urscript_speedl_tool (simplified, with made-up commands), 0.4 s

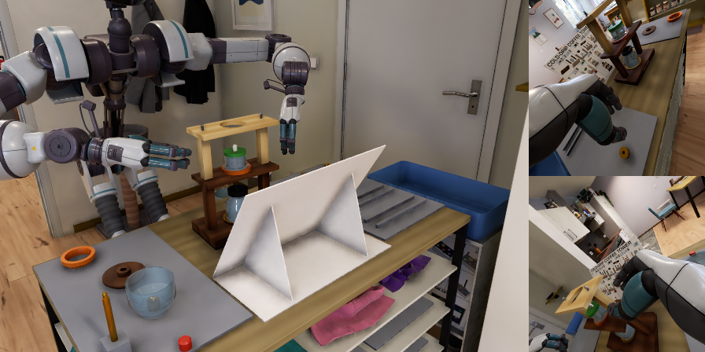R -222 326 969, 79 26 55, 57 0 -82, 42, tips 21 27 153, 30 89 155, 6 89 154. L 66 443 1346, 0 100 0, 7 0 100, 41, tips 22 -27 153, 34 -87 155, 9 -88 154. Base. Camera 588, -1 38 93, 100 3 0

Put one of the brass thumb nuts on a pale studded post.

right: speedl(in_tool([0.000, 0.000, 0.000, 0.00, 0.00, 0.00]), a=5)
right: rq_move(166)
right: set_thumb([0.000, 0.000, 0.000])
right: set_index([0.000, 0.000, 0.000])
right: set_middle([0.000, 0.000, 0.000])
left: speedl(in_tool([-0.118, 0.089, 0.146, 0.01, -0.01, 0.22]), a=5)
left: rq_move(170)
left: set_thumb([-0.002, 0.005, 0.001])
left: set_index([0.000, -0.005, 0.001])
left: set_middle([0.000, -0.005, 0.001])
set_base([0.000, 0.000, 0.000])
